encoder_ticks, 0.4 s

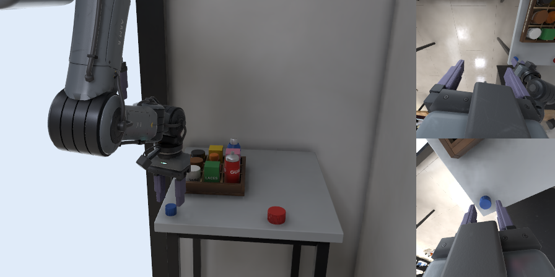R joints -27 -2 -6 105 19 -77 -6, 255 -221 46, 0 0 -100, -14 -99 0, 45. L joints 111 -8 -130 114 -43 4 -154, 320 -21 288, 0 0 -100, 0 -100 0, 94. Torso joints 653. Base. Camera -601 -572 555, 90 26 -35, 28 -96 0
1737,2030,1975,3243,2267,1172,1985,45,3314,1958,570,3342,1556,2096,292,94,653,0,0,2048

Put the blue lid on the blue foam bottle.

1746,2017,1989,3210,2255,1196,1981,45,3314,1958,570,3342,1556,2096,292,94,653,0,0,2048
